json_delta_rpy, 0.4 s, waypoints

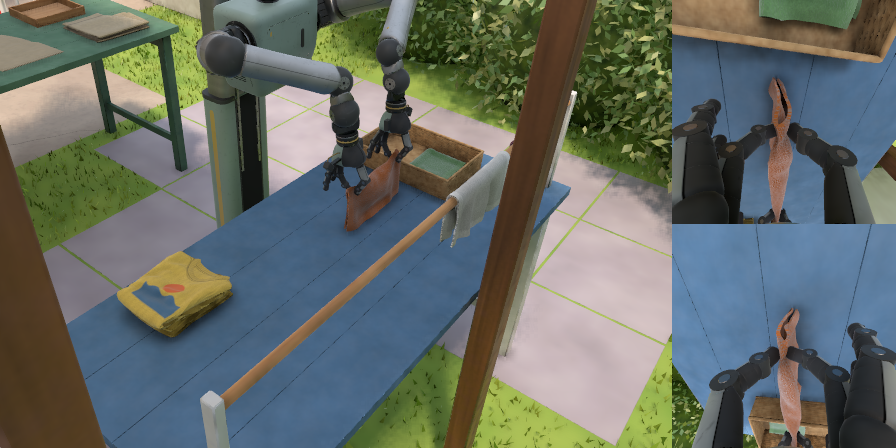R 560 -238 921, 13 6 -99, -99 0 -13, 4, tips 0 -13 143, 23 78 145, 0 9 145, -23 87 141. L 556 -17 918, 13 -7 -99, 99 2 13, 3, tips 0 12 143, 23 -77 145, 0 -9 145, -23 -77 145. Base. Camera 1360 -1441 1908, -46 65 -61, 80 60 3

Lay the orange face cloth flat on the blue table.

{"right": {"position": {"x": -86.3, "y": -5.7, "z": -71.0}, "rotation": {"roll": 0.0, "pitch": 2.2, "yaw": -0.8}, "grip": 0.00, "thumb": {"thumb_x": 0.0, "thumb_y": 4.4, "thumb_z": -1.9}, "index": {"index_x": 0.0, "index_y": -0.1, "index_z": 0.1}, "middle": {"middle_x": 0.0, "middle_y": -8.0, "middle_z": -3.3}, "ring": {"ring_x": 0.0, "ring_y": -0.1, "ring_z": 0.1}}, "left": {"position": {"x": -84.9, "y": -3.5, "z": -70.1}, "rotation": {"roll": 1.0, "pitch": 2.2, "yaw": -0.4}, "grip": 0.00, "thumb": {"thumb_x": 0.0, "thumb_y": -5.3, "thumb_z": -2.0}, "index": {"index_x": 0.0, "index_y": 0.2, "index_z": 0.2}, "middle": {"middle_x": 0.0, "middle_y": 8.2, "middle_z": -3.3}, "ring": {"ring_x": 0.0, "ring_y": -0.1, "ring_z": -0.1}}, "base": {"forward": 0.0, "left": -0.1, "turn_left": 0.0}}
